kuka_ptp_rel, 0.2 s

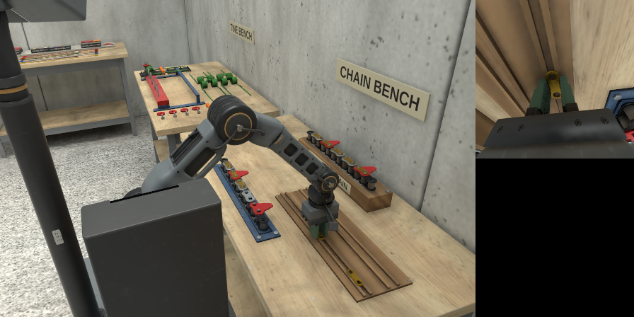R joints 92 41 96 0 43 -89, 42 -490 29, 0 0 -100, 6 100 0, 21. Torso joints 539. Base. Camera -707 47 770, 82 -31 -47, -38 -93 -4

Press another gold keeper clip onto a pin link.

PTP_REL {A1 0.01, A2 -1.46, A3 0.10, A4 0.01, A5 1.34, A6 -0.02}
GRIP(9.5)
